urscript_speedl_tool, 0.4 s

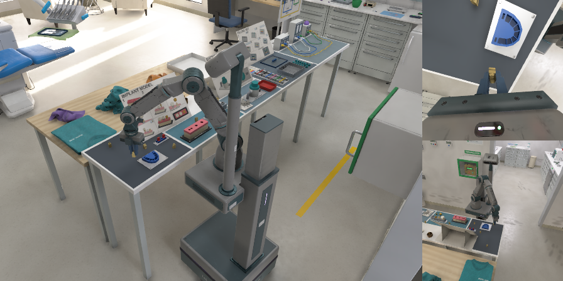R -366 1070 1315, 0 100 0, 96 0 -28, 14. Base. Camera 1179, 2 60 80, 100 -3 0

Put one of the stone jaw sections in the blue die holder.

speedl(in_tool([0.082, 0.055, 0.001, 0.00, 0.00, -1.74]), a=5)
rq_move(255)
set_base([0.000, 0.000, 0.000])
